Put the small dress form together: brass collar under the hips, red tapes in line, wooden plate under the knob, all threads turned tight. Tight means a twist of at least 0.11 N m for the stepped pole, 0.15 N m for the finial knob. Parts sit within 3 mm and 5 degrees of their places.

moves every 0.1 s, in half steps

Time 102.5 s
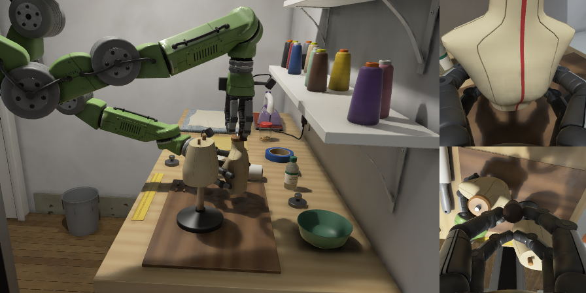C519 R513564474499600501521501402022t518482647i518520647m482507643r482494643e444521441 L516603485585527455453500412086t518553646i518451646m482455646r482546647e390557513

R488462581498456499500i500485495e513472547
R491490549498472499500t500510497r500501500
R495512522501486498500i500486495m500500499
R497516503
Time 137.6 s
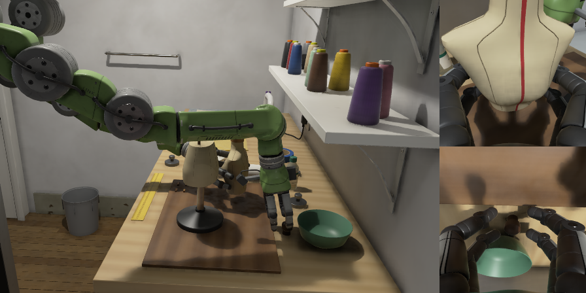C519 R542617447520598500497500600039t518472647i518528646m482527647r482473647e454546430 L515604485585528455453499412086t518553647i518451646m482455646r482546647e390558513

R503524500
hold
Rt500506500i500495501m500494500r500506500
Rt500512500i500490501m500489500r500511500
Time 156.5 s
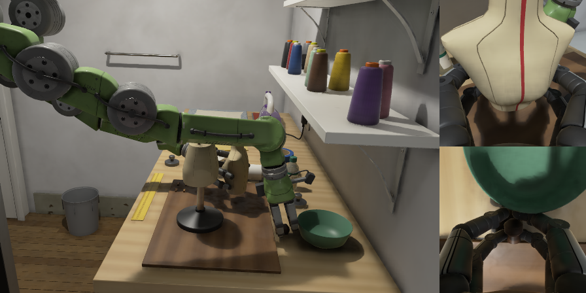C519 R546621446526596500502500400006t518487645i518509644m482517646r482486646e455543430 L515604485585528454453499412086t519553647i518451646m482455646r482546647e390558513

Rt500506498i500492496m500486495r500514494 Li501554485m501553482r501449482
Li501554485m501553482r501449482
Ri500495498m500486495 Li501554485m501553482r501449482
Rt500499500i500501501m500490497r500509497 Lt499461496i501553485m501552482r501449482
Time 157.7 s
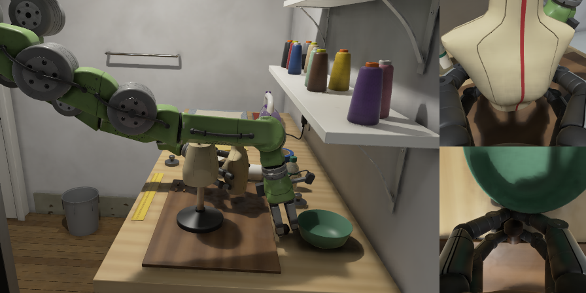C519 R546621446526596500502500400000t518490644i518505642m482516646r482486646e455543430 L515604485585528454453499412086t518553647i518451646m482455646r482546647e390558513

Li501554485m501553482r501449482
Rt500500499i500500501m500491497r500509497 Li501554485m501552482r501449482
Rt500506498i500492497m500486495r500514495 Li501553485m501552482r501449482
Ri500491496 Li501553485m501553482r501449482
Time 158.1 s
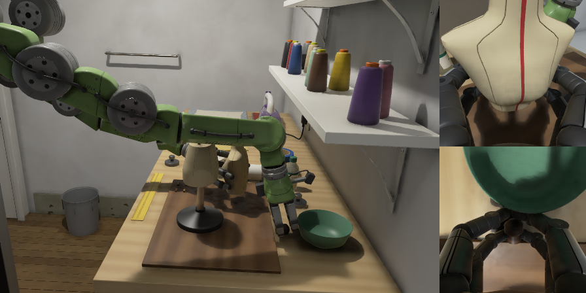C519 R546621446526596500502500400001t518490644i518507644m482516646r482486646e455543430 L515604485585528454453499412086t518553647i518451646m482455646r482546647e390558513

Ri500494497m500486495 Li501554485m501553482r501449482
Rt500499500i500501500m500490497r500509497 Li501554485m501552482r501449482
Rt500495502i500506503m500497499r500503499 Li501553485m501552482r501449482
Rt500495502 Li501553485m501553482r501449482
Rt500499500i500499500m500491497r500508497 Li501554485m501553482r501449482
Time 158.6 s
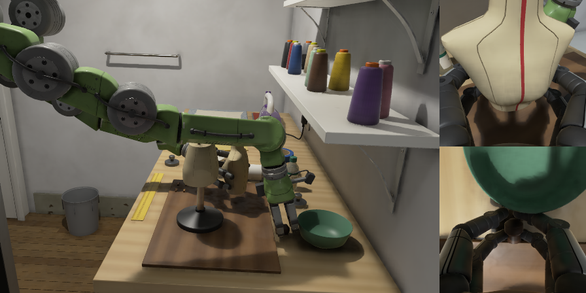C519 R546621446526596500502500400006t518487645i518509645m482517646r482486646e455543430 L515604485585528454453499412086t518553647i518451646m482455646r482546647e390558513

Rt500506498i500492496m500485495r500514495 Li501554485m501552482r501449482
Li501553485m501552482r501449482
Rm500486495 Li501553485m501553482r501449482
Rt500499500i500501500m500490496r500509496 Li501553485m501553482r501449482
Rt500495502i500507503m500497499r500503499 Li501554485m501552482r501449482
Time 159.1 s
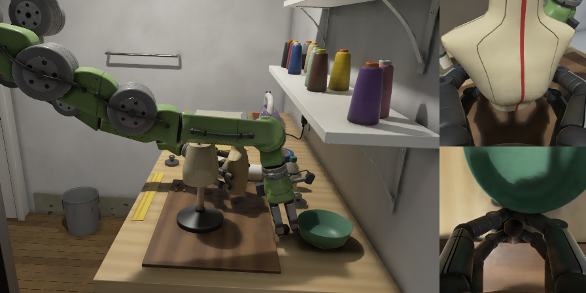C519 R546621446526596500502500400000t518490644i518505643m482516646r482486646e455543430 L515604485585528454453499412086t518553647i518451646m482455646r482546647e390558513

Li501554485m501552482r501449482
Rt500500499i500501500m500491497r500509497 Li501553485m501553482r501449482
R493496499t500506497i500492496m500486494r500514494 Li501553485m501553482r501449482
Ri500491496 Li501553485m501552482r501449482
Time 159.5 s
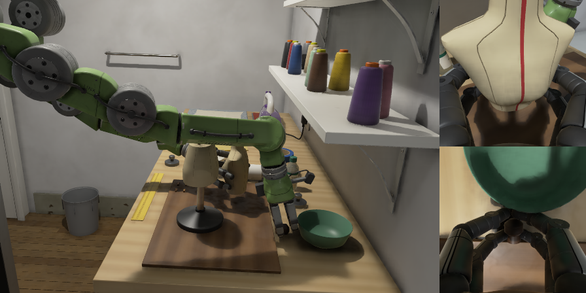C519 R546621446526596500502500400000t518491643i518505642m482516646r482487646e455544430 L515604485585528454453499412086t518553647i518451646m482455646r482546647e390558513

Rm500486495 Li501553485m501552482r501449482
Rt500499501i500501501m500491497r500509497 Li501554485m501552482r501449482
Rt500495502i500507503m500497499r500503499 Li501554485m501553482r501449482
Li501553485m501553482r501449482
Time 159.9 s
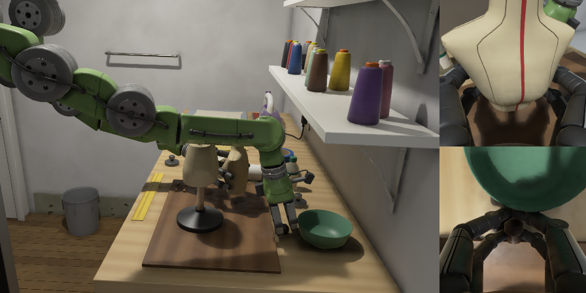C519 R546621446526596500502500400003t518488645i518508644m482517646r482486646e455544430 L515604485585528454453499412086t518553647i518451646m482455646r482546647e390558513

R494490498t500501500i500499500m500491497r500509497 Li501553485m501552482r501449482
R488478498t500506497i500492496m500485494r500514494 Li501553485m501552482r501449482
R481464498t500506498m500486495 Li501554485m501552482r501449482
R474454497m500486495 Li501554485m501553482r501449482
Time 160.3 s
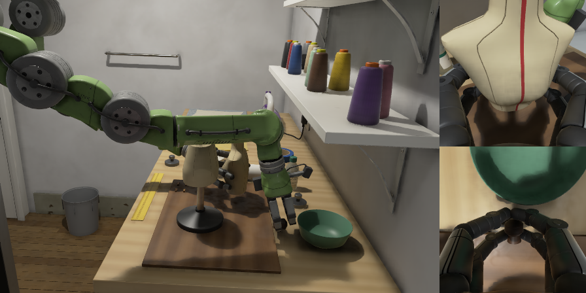C519 R544616445527596501502500400000t518491644i518504642m482516646r482487646e452548429 L515604485585528454453499412086t518553647i518451646m482455646r482546647e390558513

R466458485505502497500t500499501i500501501m500490497r500509497 Li501553485m501553482r501449482
R458474463510508490500t500495502i500506503m500496499r500503499 Li501553485m501552482r501449482
R449490440512512482500m500496499 Li501553485m501552482r501449482
R439500429510516469500t500500499i500500499m500491497r500508497 Li501553485m501552482r501449482
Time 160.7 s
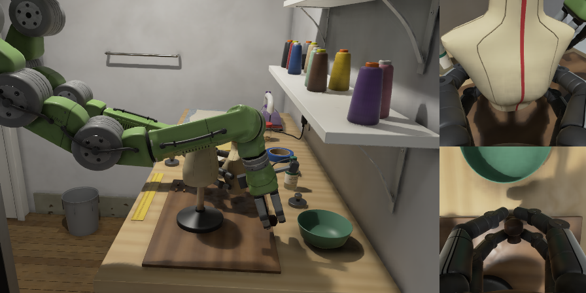C519 R537611439534594505498506400005t518487645i518508645m482517646r482486646e439561424 L515604486585528454453499412086t518553647i518451646m482455646r482546647e390558513

R427506425503520458500t500506497i500492496m500486494r500514494 Li501554485m501553482r501449482
R415506424495524452500 Li501554485m501553482r501449482
R405504430488528446500t500503499i500495498m500486495r500513495 Li501553485m501552482r501449482
R397502439482530444500t500499501i500501501m500491497r500509497 Li501553485m501552482r501449482
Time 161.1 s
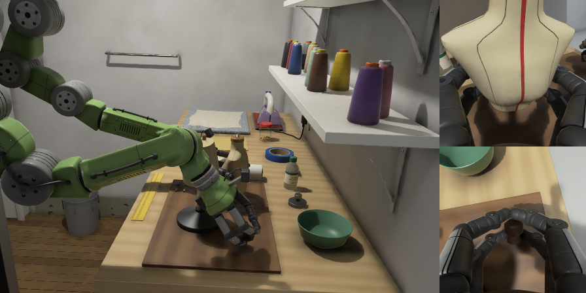C519 R521612423563578495484507402000t518491643i518504642m482516646r482487645e406579417 L515604485585528454453499412086t518553647i518451646m482455646r482546647e390558513

R399502456479526447500t500495502i500507503m500497499r500503499 Li501553485m501552482r501449482
R410500477478522451500 Li501553485m501553482r501449482
R423500496482518456500t500500499i500500499m500491497r500508497 Li501553485m501553482r501449482
R431502505483512460500t500506498i500492496m500486495r500514495 Li501553485m501552482r501449482
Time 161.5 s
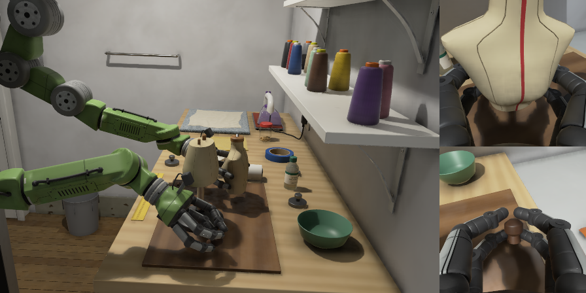C519 R501611417584547472468501405004t518488644i518508644m482516646r482486646e376583413 L515604485585528454453499412086t518553647i518451646m482455646r482546647e390558513

R437504508485506464500
R440510510485502467500
R444514511487500469500t500499501i500501501m500490497r500509497 Li501553485m501553482r501449482
R450518511490496471500t500495502i500507503m500497499r500503499
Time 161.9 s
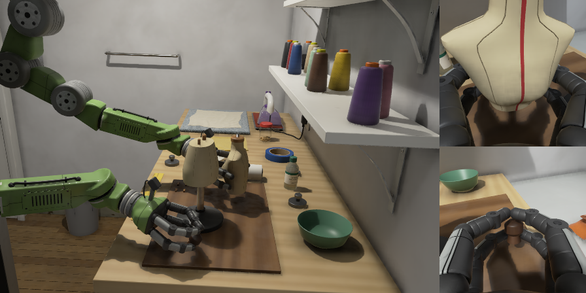C519 R490612418591527467466500406000t518491644i518505642m482516646r482487646e365582406 L515604485585528454453499412086t518553647i518451646m482455646r482546647e390558513

R462516508494496479500i500506503 Li501553485m501552482r501449482
R482508506t500500499i500499500m500491497r500508497
R495502503t500506497i500492496m500485494r500514494
Li501553485m501553482r501449482
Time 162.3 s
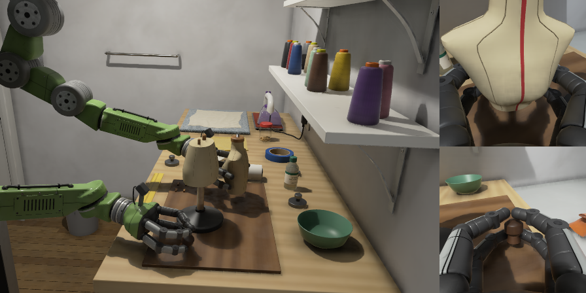C519 R486614419593517468467500405000t518491643i518505642m482516646r482487646e363581403 L515604485585528454453499412086t518553647i518451646m482455646r482546647e391558513

Rt500503499m500486495
Rt500499501i500501501m500491497r500509497
Rt500495502i500507503m500497499r500503499 Li501553485m501552482r501449482
Ri500506503
R500500500t500500499i500499500m500491497r500508497
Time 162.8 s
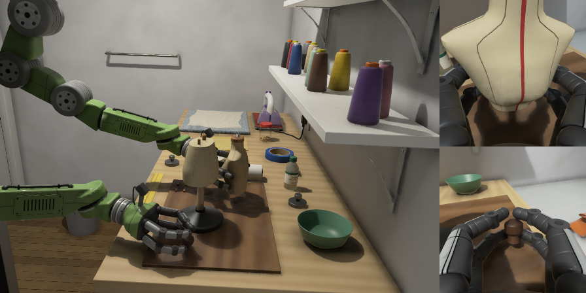C519 R486614419593517468467500405003t518488645i518508644m482517646r482486646e363581403 L515604485585528454453499412086t518553647i518451646m482455646r482546647e390558513

Rt500506498i500492497m500486495r500514495
Ri500492496m500486495
Rr500513495
R497500500498498499500t500498500i500501500m500491497r500508497
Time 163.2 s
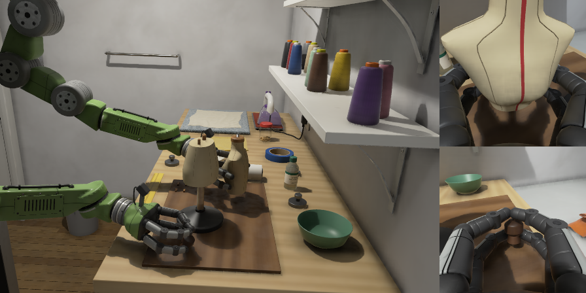C519 R486614419593517468468500405000t518491644i518504642m482516646r482487646e363581403 L515604485585528454453499412086t518553647i518451646m482455646r482546647e390558513

R497506500498498496500t500495502i500507503m500497499r500503499
R494512501498500493500
R496512502t500501500i500499500m500491497r500508497
R497508500500500497500t500506498i500491496m500485495r500514495
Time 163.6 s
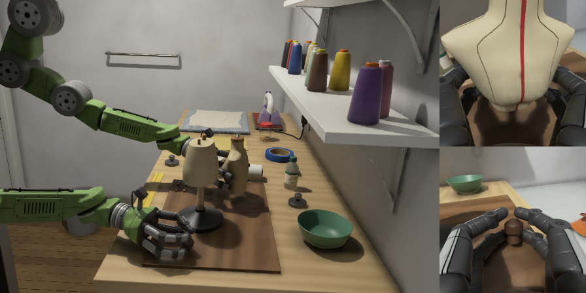C519 R485616419594514468468500405007t518487645i518510645m482517646r482486646e364582403 L515604485585528454453499412086t518553647i518451646m482455646r482546647e390558513

R497506500i500491496
R497504500m500487495r500513495
R497502500t500497500i500503500m500493497r500506497
Rt500487502i500516503m500504500r500494500
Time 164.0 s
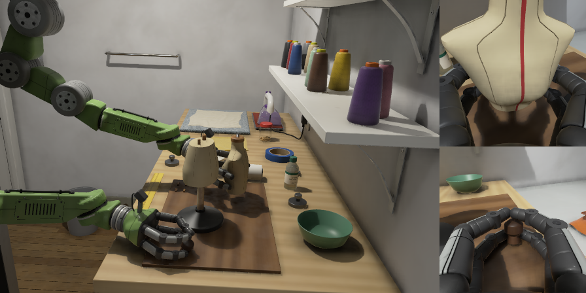C519 R486617419594514468468500405000t518491644i518504643m482516646r482487646e364582403 L515604485585528454453499412086t518553647i518451646m482455646r482546647e390558513

Rt500481503i500524504m500512501r500485501
Ri500521503m500513501r500484501
hold
Rt500497500r500495500
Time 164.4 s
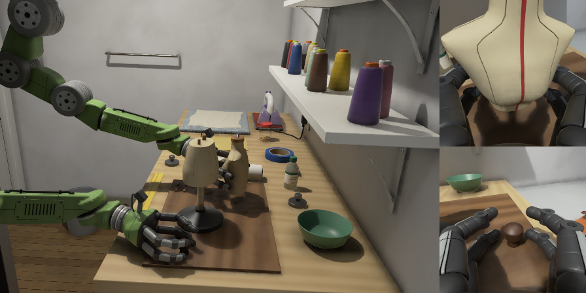C519 R485617419594514468468500405039t518472647i518527646m482528647r482472647e364582403 L515604485585528454453499412086t518553647i518451646m482455646r482546647e390558513

Rm500501500r500499500
hold
hold
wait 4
R499478502
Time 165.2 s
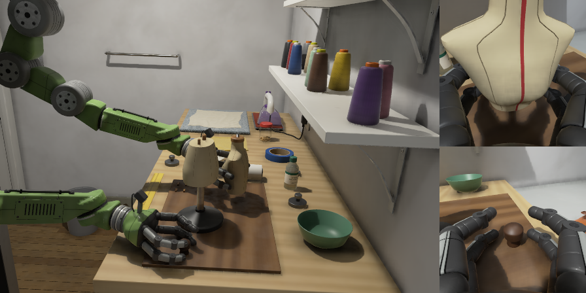C519 R485617419594514468468500405042t518471647i518529646m482529647r482470647e364582403 L515604485585528454453499412086t518553647i518451646m482455646r482546647e390558513

R498456499501502498500
R501444493513512503500
R502446488525526508500
R502458491535534514500
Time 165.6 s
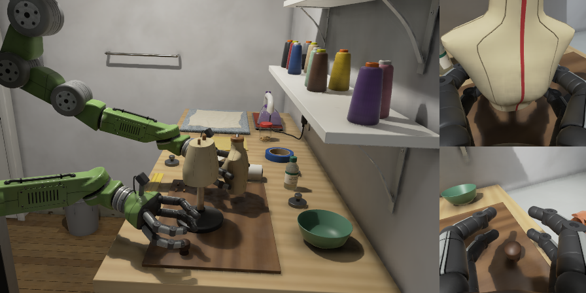C519 R486606418589521459457510410042t518471647i518529646m482529647r482470647e364581403 L515604485585528454453499412086t518553647i518451646m482455646r482546647e390558513

R501474493543538520500
R499482494545538524500
R495486496546538525500
R494490498548538527500
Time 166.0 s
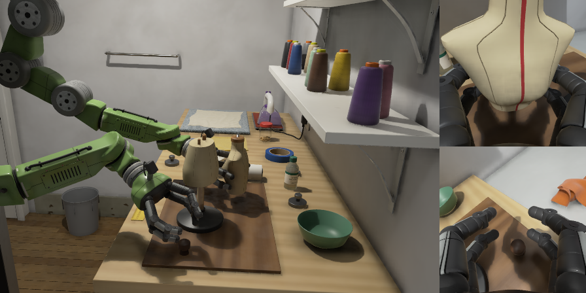C519 R485604416571550450432527432042t518471647i518529646m482529647r482470647e373582408 L515604485585528454453499412086t518553647i518451646m482455646r482546647e391558513

R496494499550536528500e565506541
R497496500550536528500
R497498503547534528500
R499500507547534528500
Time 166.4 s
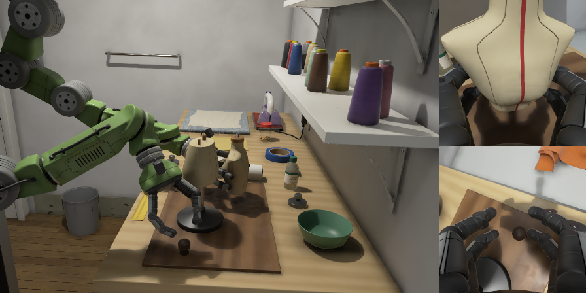C519 R484604417546578458413531461042t518471647i518529646m482529647r482470647e386583416 L515604485585528454453499412086t518553647i518451646m482455646r482546647e390558513

R502502510548536529500
R504504514547536531500
R504504517546534533500
R504506517544534531500
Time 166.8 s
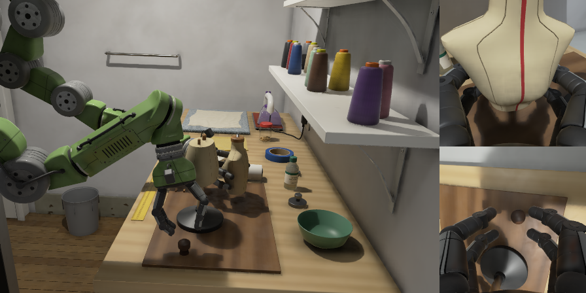C519 R484606421519596480402518493042t518471647i518529646m482529647r482470647e402579419 L515604485585528454453499412086t518553647i518451646m482455646r482546647e390558513

R504506517541534532500
R504504514534526525500
R502500510524518518500
R498500506512510510500
